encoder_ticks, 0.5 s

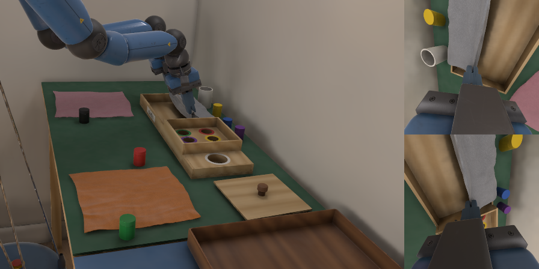R joints -33 35 54 -10 -73 -57, 620 92 68, 34 1 -94, 94 3 34, 2. L joints 9 18 83 3 -80 -98, 615 292 71, 34 1 -94, -94 -3 -34, 2. Torso joints 699. Base. Camera 163 -1177 563, 34 85 -39, 94 -33 11
1670,2448,2664,1929,1223,1403,2,2153,2249,2987,2079,1135,937,2,699,0,0,2048

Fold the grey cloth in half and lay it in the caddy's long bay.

1659,2418,2689,1925,1226,1415,2,2156,2219,3002,2080,1150,933,0,699,0,0,2048
